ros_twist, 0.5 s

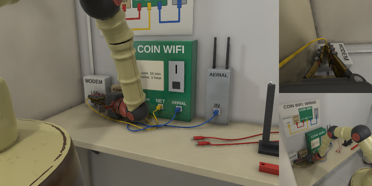R 736 125 51, 50 86 -3, 2 2 100, 12. Camera -227 -362 350, 93 27 -25, 27 -96 -3

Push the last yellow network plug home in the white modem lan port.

twist: {linear: {x: -0.016, y: -0.006, z: -0.006}, angular: {x: 0.01, y: -0.01, z: 0.01}}
gripper: {position: 0.000}
